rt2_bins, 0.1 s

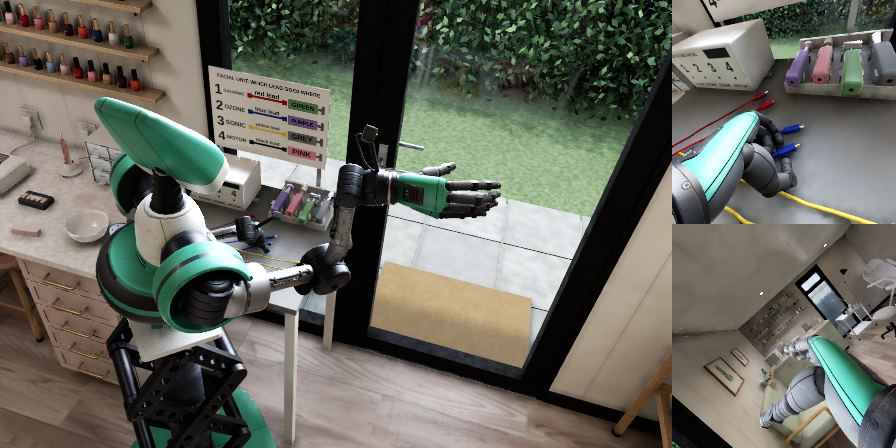R 486 -395 705, 100 0 -5, 1 -98 22, 96, tips 15 -12 123, 21 106 124, 4 106 125, -13 107 122, -28 104 102. L 362 297 1, 37 -8 -93, -14 -99 3, 12, tips 17 -27 106, 18 -66 107, 6 -43 74, -10 -40 66, -21 -39 60. Base. Camera -165 -1000 1294, 40 65 -65, 88 -48 6

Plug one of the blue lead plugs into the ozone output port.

0 128 128 128 128 128 128 0 128 128 128 128 128 128 128 128 128 128 128 128 128 128 128 128 128 127 128 128 128 222 128 128 128 128 128 128 128 128 128 128 128 128 128 128 128 128 128 128
